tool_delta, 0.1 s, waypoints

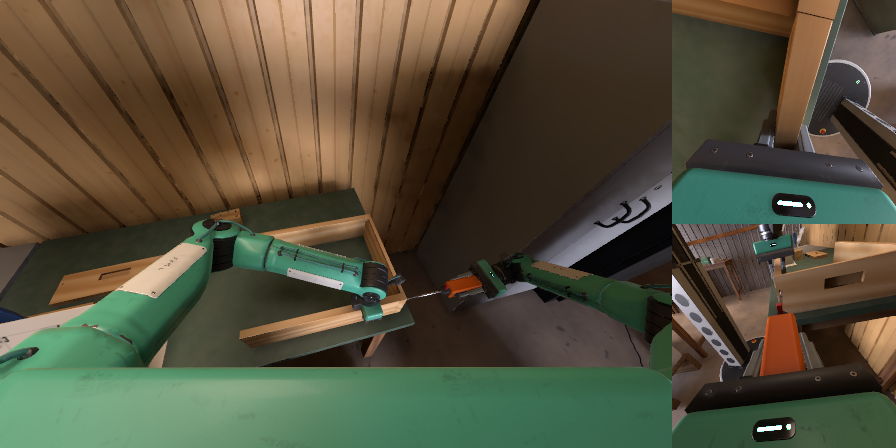R 397 705 313, -94 25 -22, -23 1 97, 42. L 85 710 241, 0 100 0, 22 0 -97, 22. Base. Head 0 50. Camera 1571, 0 77 64, 100 0 0

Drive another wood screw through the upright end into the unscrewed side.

R502500505500500500489 L500500499500500501478 B500500500
